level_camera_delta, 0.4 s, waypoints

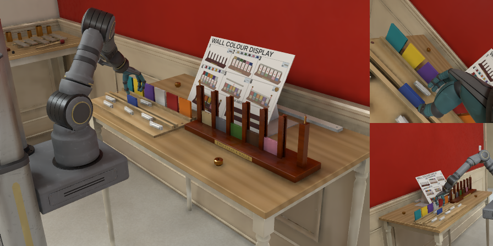R -231 595 1668, 0 100 0, 78 0 63, 40, tips 12 13 104, 17 66 106, 3 66 105. Base. Camera 1461, -2 41 91, 100 5 0

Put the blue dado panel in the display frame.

R495507505501501500485t501506500i500493499m500494500 B500501500
